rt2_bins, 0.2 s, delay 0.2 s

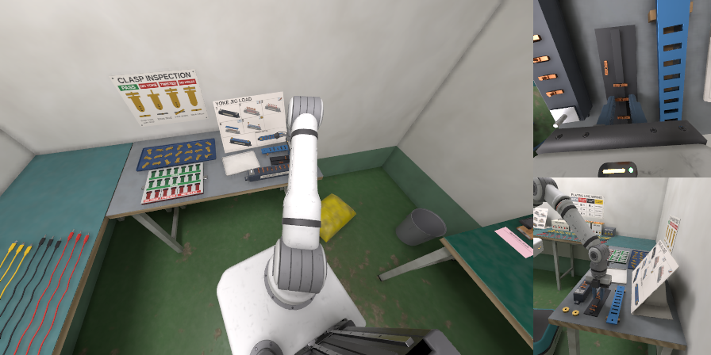R 627 -348 37, 0 0 -100, 95 -30 0, 25. Camera -7 116 766, 57 -28 -77, -44 -90 0

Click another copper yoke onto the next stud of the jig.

0 118 154 142 128 128 131 212
